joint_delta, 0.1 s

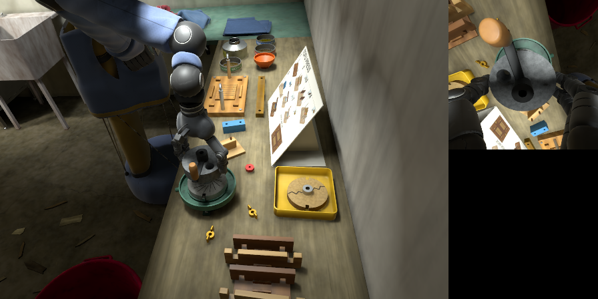R joints 19 138 -51 92 -65 44 -65, 264 -962 174, 0 0 -100, -73 68 0, 115, tips 0 -71 177, 15 66 178, -15 66 178. Torso joints 443. Base. Camera 257 -1622 796, 8 74 -67, 98 -19 -9

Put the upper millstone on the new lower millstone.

R501500499501501498501485t500539498i500468498m500468498 B500500500
